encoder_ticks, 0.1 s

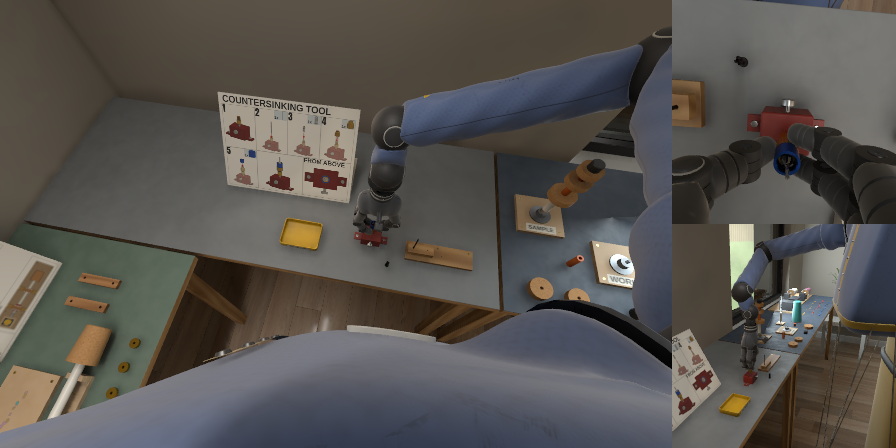R joints 74 38 -109 119 -70 -25 93, 530 -149 89, 0 0 -100, 24 97 0, 9, tips 0 -18 176, 15 12 178, -15 15 178. Torso joints 919. Camera 120 -11 915, 46 -3 -89, -7 -100 0
2894,2478,805,3406,1249,1765,3111,9,0,-18,176,15,12,178,-15,15,178,919

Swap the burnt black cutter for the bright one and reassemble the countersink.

2882,2481,822,3405,1237,1762,3382,0,0,-10,174,15,7,175,-15,6,175,919
